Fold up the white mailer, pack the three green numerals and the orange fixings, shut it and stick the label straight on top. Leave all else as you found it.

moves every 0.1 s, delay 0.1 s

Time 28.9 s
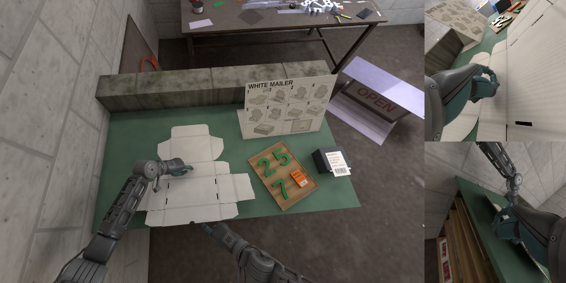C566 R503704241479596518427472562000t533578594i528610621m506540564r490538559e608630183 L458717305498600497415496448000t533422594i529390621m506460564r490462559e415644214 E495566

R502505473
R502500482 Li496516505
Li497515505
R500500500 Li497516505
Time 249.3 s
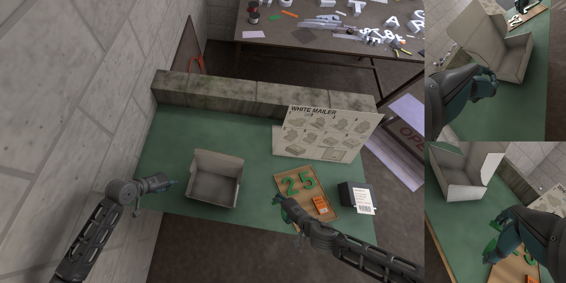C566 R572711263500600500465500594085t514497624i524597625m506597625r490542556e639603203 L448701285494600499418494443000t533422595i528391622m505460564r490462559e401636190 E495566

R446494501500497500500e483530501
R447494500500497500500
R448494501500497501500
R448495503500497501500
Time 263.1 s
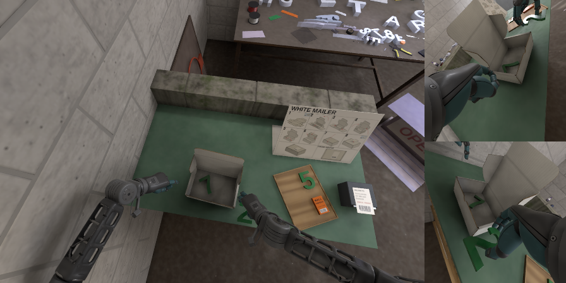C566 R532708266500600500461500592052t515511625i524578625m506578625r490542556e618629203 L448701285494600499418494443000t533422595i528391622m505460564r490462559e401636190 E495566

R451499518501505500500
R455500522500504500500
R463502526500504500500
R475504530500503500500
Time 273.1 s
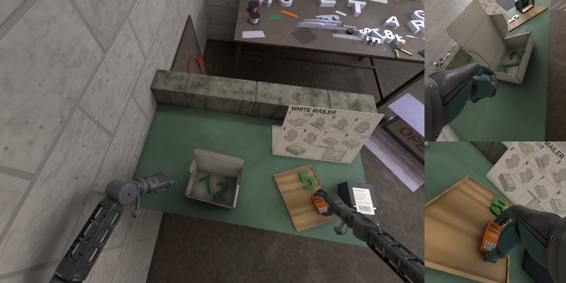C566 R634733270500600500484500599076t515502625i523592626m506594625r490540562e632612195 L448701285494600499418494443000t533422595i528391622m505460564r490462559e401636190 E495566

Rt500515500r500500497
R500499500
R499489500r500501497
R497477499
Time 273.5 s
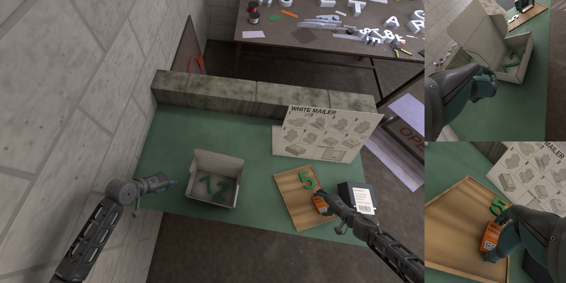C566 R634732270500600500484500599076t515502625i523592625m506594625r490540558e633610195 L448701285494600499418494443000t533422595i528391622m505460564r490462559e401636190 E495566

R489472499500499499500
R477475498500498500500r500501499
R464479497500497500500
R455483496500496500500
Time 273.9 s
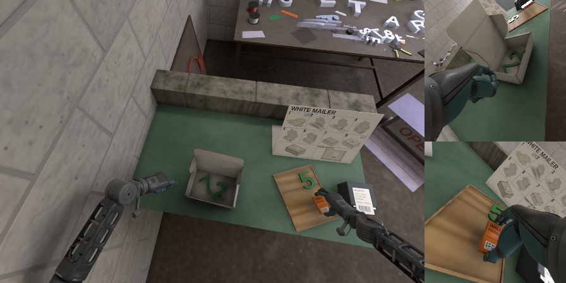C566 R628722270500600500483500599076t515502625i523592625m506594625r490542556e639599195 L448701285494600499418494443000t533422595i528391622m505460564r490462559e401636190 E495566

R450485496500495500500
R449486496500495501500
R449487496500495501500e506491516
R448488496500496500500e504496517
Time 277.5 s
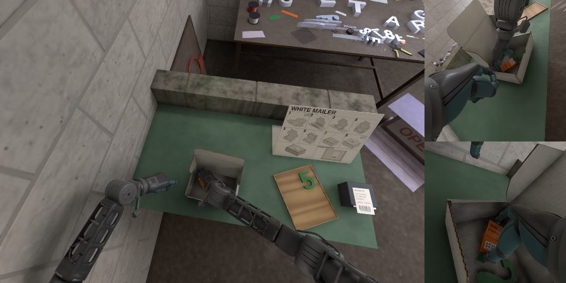C566 R493729296500600500456501590076t515502625i523592625m506594625r490543555e575647227 L448701285494600499418494443000t533422595i528391622m505460564r490462559e401636190 E495566

R500504500
R500505500
R500504500
R500500500
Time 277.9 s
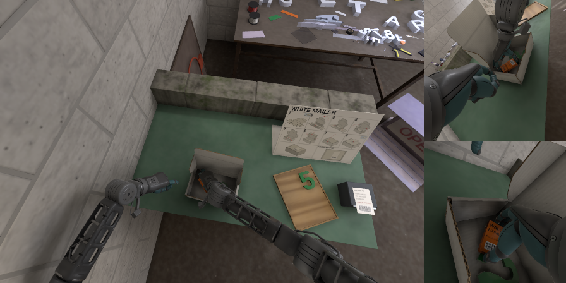C566 R493730296500600500456500590076t515501624i523591625m506593625r490543555e574647227 L448701285494600499418494443000t533422595i528391622m505460564r490462559e401636190 E495566

Ri501494501
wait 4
Rt500514500
R500499500t500507500i500497500m500497500
R500497500t500499500i500501500m500501500
R499492500t500498500i500503500m500502500
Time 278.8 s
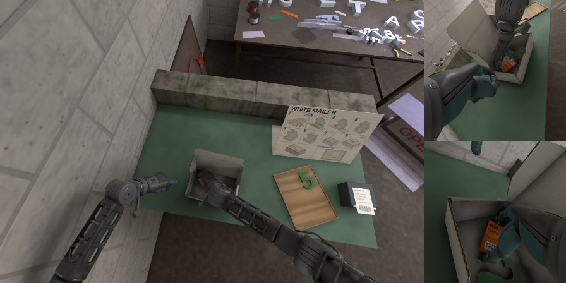C566 R493730296500600500456501590077t515501624i524592626m506594625r490543555e574647227 L448701285494600499418494443000t533422595i528391622m505460564r490462559e401636190 E495566

R499486500t500496500i500504500m500504500
R500475499t500489499i500507500m500511500r500499503
R502466496t500491499i499505500m500509500r500499505
R504463488i499505500m500505500r500499505
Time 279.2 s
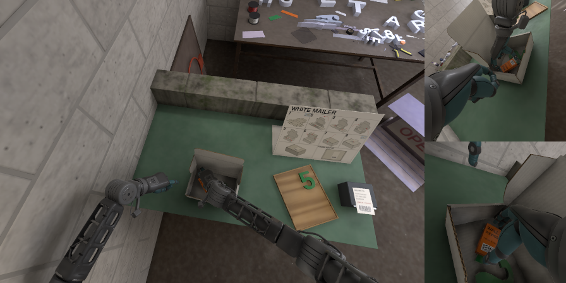C566 R493722295500600500456500590094t515492624i525599626m507602626r490542557e578647225 L448701285494600499418494443000t533422595i528391622m505460564r490462559e401636190 E495566

R508466478i499504499r500499506
R513475467500500500500i500503499r500499505
R520484461500502500500r500499504e529495473
R529491462500505500500
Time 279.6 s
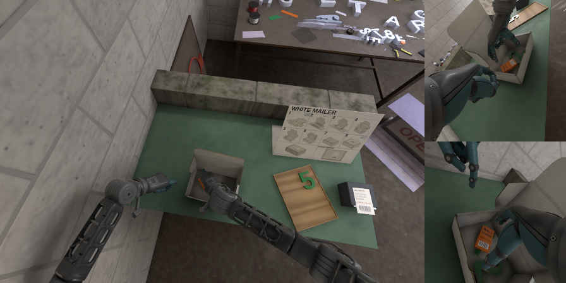C566 R498710285500600500457500590096t515490623i524603625m507605626r490541564e588645216 L448701285494600499418494443000t533422595i528391622m505460564r490462559e401636190 E495566

R538494468500508500500
R545498474500510500500r500500501
R550500478500512500500
R551500480500513500500
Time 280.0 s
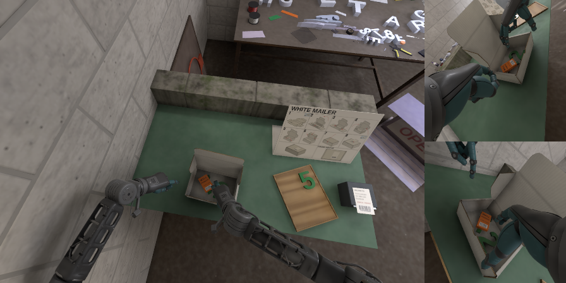C566 R514708273500600500468500595096t515490623i524604625m507605626r490540566e602640203 L448701285494600499418494443000t533422595i528391622m505460564r490462559e401636190 E495566

R551500482500513500500e531478475
R551501486500512500500e531476482
R552502492500509499500e531475488
R551503502500505499500e531475497
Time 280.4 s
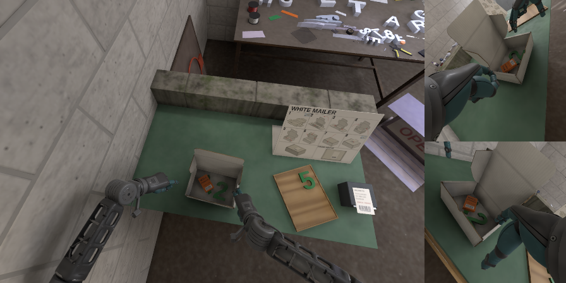C566 R535708266499600500485500599096t515490623i524604625m507605626r490540566e615630195 L448701285494600499418494443000t533422595i528391622m505460564r490462559e401636190 E495566

R551504511e531475507
R551505519500499500500e530474514
R551506521500498500500e528473517
R551506523500497500500
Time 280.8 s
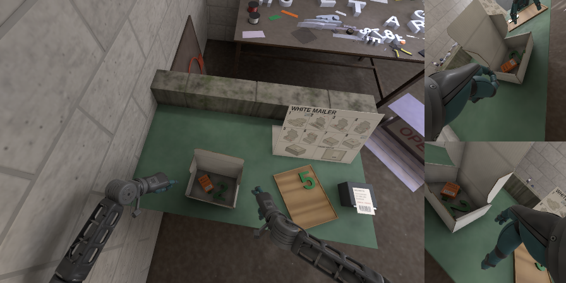C566 R557710271500600500487500599096t515490623i524604625m507605626r490540566e628619199 L448701285494600499418494443000t533422595i528391622m505460564r490462559e401636190 E495566

R551506523500497500500
R551506523500497500500
R550506522500497500500
R551505523500497499500
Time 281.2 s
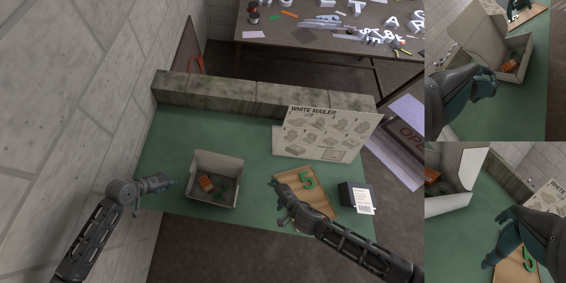C566 R578713280500600500483500598096t515490623i524604625m507605626r490540566e636609206 L448701284494600499418494443000t533422595i528391622m505460564r490462559e401636190 E495566

R551505523500497499500
R551505522500497500500
R551506522500497500500
R551506522500497500500
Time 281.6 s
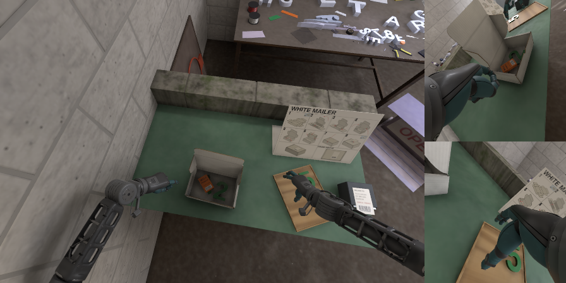C566 R599715289500600500478500598096t515490623i524604625m507605626r490540566e640602213 L448701285494600499418494443000t533422595i528391622m505460564r490462559e401636190 E495566

R551505523500497500500
R549505521500497500500
R546504520
R532503513500499499500
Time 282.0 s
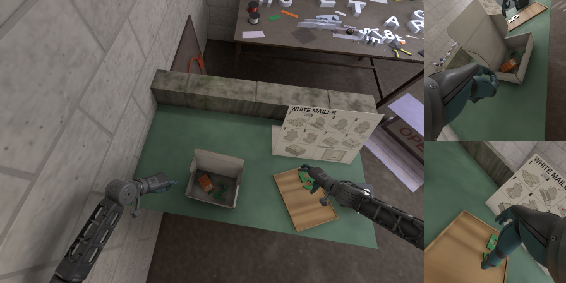C566 R619717298500600500473500596096t515490623i524604625m507605626r490540566e641598223 L448701285494600499418494443000t533422595i528391622m505460564r490462559e401636190 E495566

R515501506
hold
hold
hold
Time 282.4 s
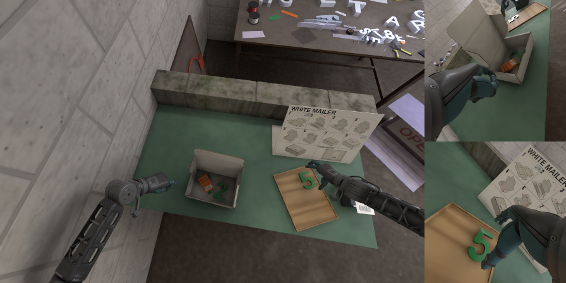C566 R625718301500600500473500596096t515490623i524604625m507605626r490540566e641597226 L448701285494600499418494443000t533422595i528391622m505460564r490462559e401636190 E495566

hold
R499500500
R499500500
R499500500
hold
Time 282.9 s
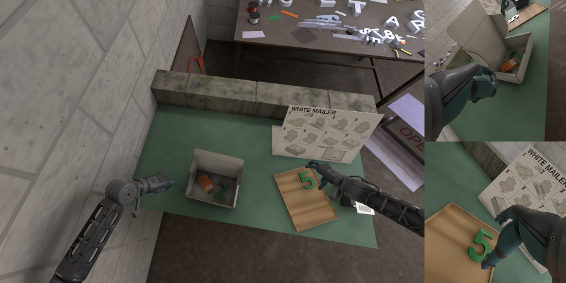C566 R624718301500600500473500596096t515490623i524604625m507605626r490540566e641597226 L448701285494600499418494443000t533422595i528391622m505460564r490462559e401636190 E495566

hold
R499513499
R498526498
R496533498
R498529499500500501500
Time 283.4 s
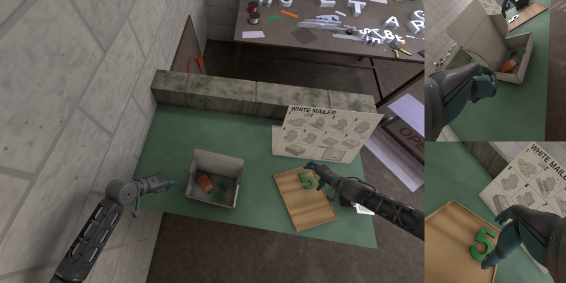C566 R624725300500600500473500596096t515490623i524604625m507605626r490540566e637604226 L447701284494600499418494443000t533422595i528391622m505460564r490462559e401636190 E495566

R499518500
R500507500
hold
hold
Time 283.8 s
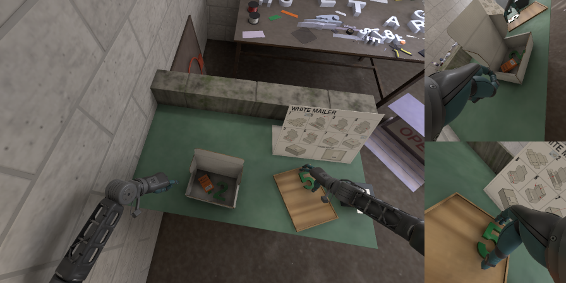C566 R623731300499600500473500596096t515490623i524604625m507605626r490540566e635608227 L448701285494600499418494443000t533422595i528391622m505460564r490462559e401636190 E495566

hold
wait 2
R501499500
hold
hold
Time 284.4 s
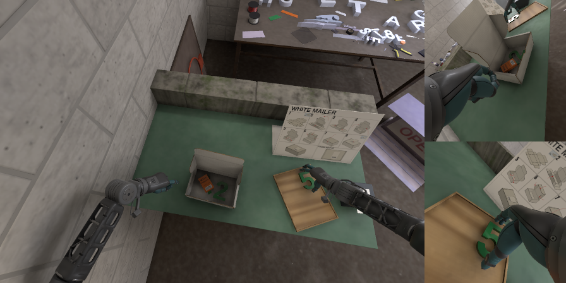C566 R624731300499600500473500596096t515490623i524604625m507605626r490540566e635608227 L448701285494600499418494443000t533422595i528391622m505460564r490462559e401636190 E495566

hold
R500501501
R500502501
R500504500
R500506499
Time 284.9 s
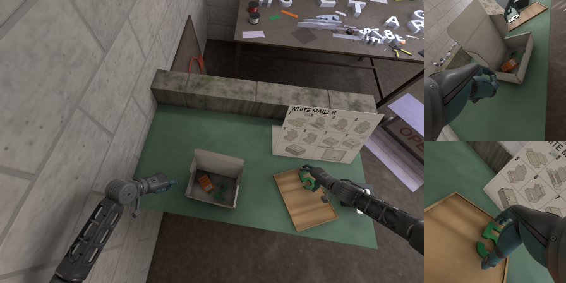C566 R624732300499600500473500596096t515490623i524604625m507605626r490540566e634609228 L448701285494600499418494443000t533422595i528391622m505460564r490462559e401636190 E495566

R500506499
R500505500
R500505500
R500500499m499500500
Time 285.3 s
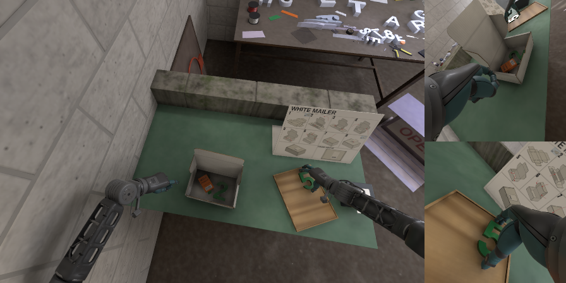C566 R624733301499600501473499596096t515490623i524604625m507604625r490540566e633611228 L448701285494600499418494443000t533422595i528391622m505460564r490462559e401636190 E495566

hold
hold
hold
hold
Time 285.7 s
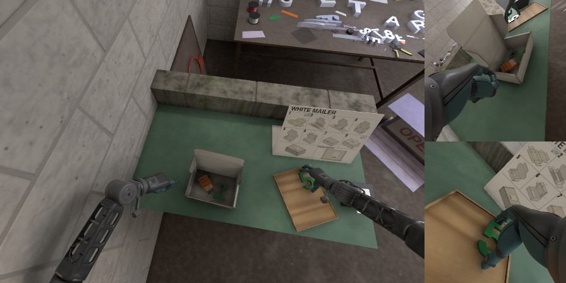C566 R624733300499600500473500596096t515490623i524604625m506604625r490540566e633610228 L448701285494600499418494443000t533422595i528391622m505460564r490462559e401636190 E495566

hold
R500500500m500501500
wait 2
Rt500509501i500492501m500495500
hold
Rt500508501i500494500m500495500
Rt500501500i500501500m500495500
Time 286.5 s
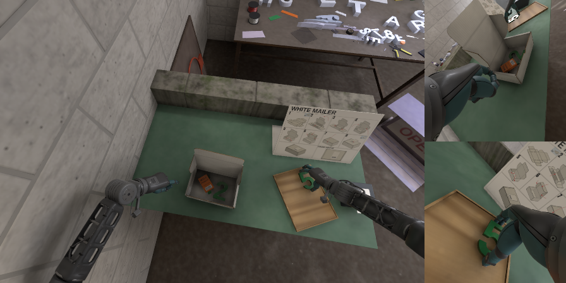C566 R624733300499600500473500596089t515496624i524598625m506601625r490540566e633610228 L448701285494600499418494443000t533422595i528391622m505460564r490462559e401636190 E495566

Rm500495500
Rt500503501i500497501m500499500
Rt500510502i500494501m500498501r500500499
Rt500516502i499492501m500495501r500500497
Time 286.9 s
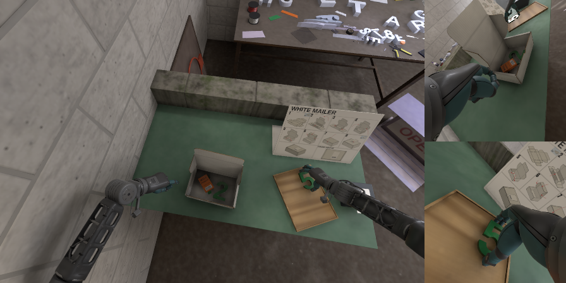C566 R624733300499600500473500596088t515495624i524598625m506599625r490540566e633610228 L448701285494600499418494443000t533422595i528391622m505460564r490462559e401636190 E495566

Rt501519501i499491501m500493500
Rr500500497
Rt501517501r500500497
Ri500490501r500500497
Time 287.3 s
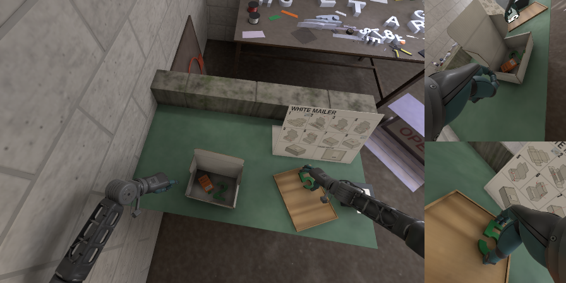C566 R624733300499600500473500596086t515498624i524598625m506599625r490541562e633610228 L448701285494600499418494443000t533422595i528391622m505460564r490462559e401636190 E495566

hold
Rt500516501r500501497
hold
R499493500
R496480499500499499500r500501498
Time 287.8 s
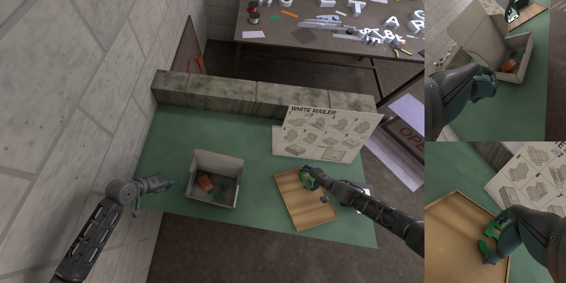C566 R624733300499600500473500596086t515497624i524598625m506599625r490541558e634609228 L448701285494600499418494443000t533422595i528391622m505460564r490462559e401636190 E495566

R491472496
R481472491499499500500
R468477486499498500500
R458481483500497500500
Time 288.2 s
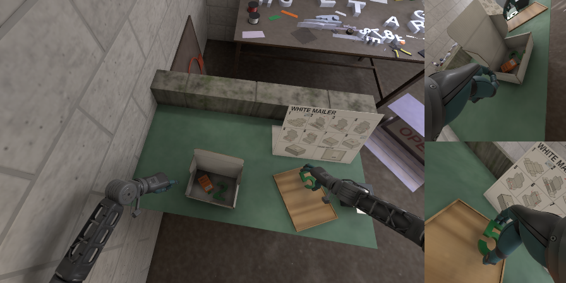C566 R618722298500600499472501596086t514497624i524598625m506599625r490542556e639601222 L448701284494600499418494443000t533422595i528391622m505460564r490462559e401636190 E495566

R453484479500497500500
R451485478500497501500
R451486479500497501500
R451488479500497500500
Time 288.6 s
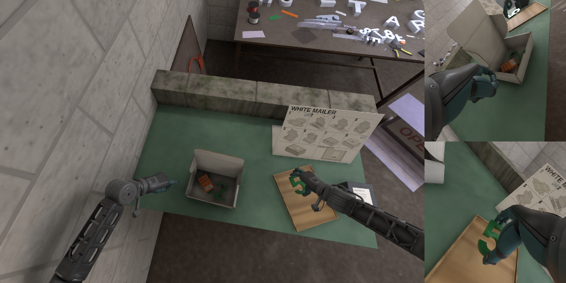C566 R599715289500600500468500595086t514497624i524598625m506599625r490542556e640601213 L448701285494600499418494443000t533422595i528391622m505460564r490462559e401636190 E495566

R450490478500497500500
R450492477500497501500e494512489
R450494477e491516490
R449496478500498500500
